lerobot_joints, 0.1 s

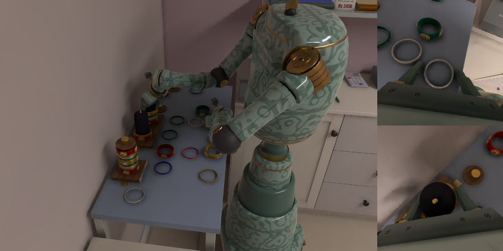R joints 35 -1 -27 80 28 -123 -72, 551 -162 86, 36 -34 -87, -69 -72 1, 73. L joints 58 18 -111 106 41 -33 -152, 247 -107 16, -2 -72 -69, -100 3 0, 85. Torso joints 446. Base. Camera 452 1112 896, -5 -81 -58, -100 7 0
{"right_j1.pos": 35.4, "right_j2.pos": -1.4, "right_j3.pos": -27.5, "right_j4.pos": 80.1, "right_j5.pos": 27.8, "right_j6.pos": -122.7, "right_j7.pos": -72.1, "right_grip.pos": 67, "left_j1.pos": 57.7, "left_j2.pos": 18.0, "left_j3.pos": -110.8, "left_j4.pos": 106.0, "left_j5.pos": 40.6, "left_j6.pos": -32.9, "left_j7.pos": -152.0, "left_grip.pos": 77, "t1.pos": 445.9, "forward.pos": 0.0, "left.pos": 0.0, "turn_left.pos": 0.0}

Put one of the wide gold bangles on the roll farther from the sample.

{"right_j1.pos": 35.4, "right_j2.pos": -1.5, "right_j3.pos": -27.4, "right_j4.pos": 80.2, "right_j5.pos": 27.9, "right_j6.pos": -122.9, "right_j7.pos": -72.1, "right_grip.pos": 81, "left_j1.pos": 57.4, "left_j2.pos": 18.2, "left_j3.pos": -110.7, "left_j4.pos": 105.9, "left_j5.pos": 40.1, "left_j6.pos": -32.1, "left_j7.pos": -152.3, "left_grip.pos": 58, "t1.pos": 445.9, "forward.pos": 0.0, "left.pos": 0.0, "turn_left.pos": 0.0}
